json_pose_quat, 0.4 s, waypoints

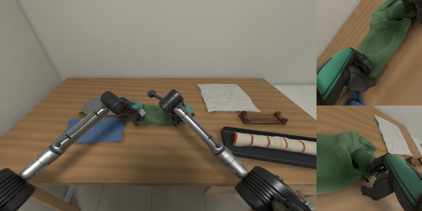R 536 -96 887, 0 -1 -100, 77 -63 1, 35, tips 15 22 124, 21 72 125, 4 72 125, -12 73 121, -27 75 109. L 548 94 875, 1 0 -100, -91 41 -1, 21, tips 15 -29 124, 21 -65 126, 4 -64 125, -13 -64 122, -27 -66 109. Base. Head 0 35. Camera 129 0 1337, 76 0 -65, 0 -100 0
{"right": {"position": [0.536, -0.096, 0.887], "rotation": [0.004, 0.903, 0.429, -0.001], "gripper": 0.035, "thumb": [0.015, 0.022, 0.124], "index": [0.021, 0.072, 0.125], "middle": [0.004, 0.072, 0.125], "ring": [-0.012, 0.073, 0.121], "little": [-0.027, 0.075, 0.109]}, "left": {"position": [0.548, 0.094, 0.875], "rotation": [0.004, -0.543, 0.840, -0.005], "gripper": 0.021, "thumb": [0.015, -0.029, 0.124], "index": [0.021, -0.065, 0.126], "middle": [0.004, -0.064, 0.125], "ring": [-0.013, -0.064, 0.122], "little": [-0.027, -0.066, 0.109]}, "base": [0.000, 0.000, 0.000], "head": [0.000, 0.618]}

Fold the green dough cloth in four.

{"right": {"position": [0.536, -0.096, 0.886], "gripper": 0.036, "thumb": [0.015, 0.021, 0.124]}, "left": {"position": [0.548, 0.095, 0.873], "rotation": [0.004, -0.543, 0.840, -0.004], "gripper": 0.007, "thumb": [0.015, -0.034, 0.125], "index": [0.021, -0.056, 0.126], "middle": [0.004, -0.056, 0.125], "ring": [-0.013, -0.056, 0.122], "little": [-0.028, -0.058, 0.109]}, "head": [0.002, 0.618]}
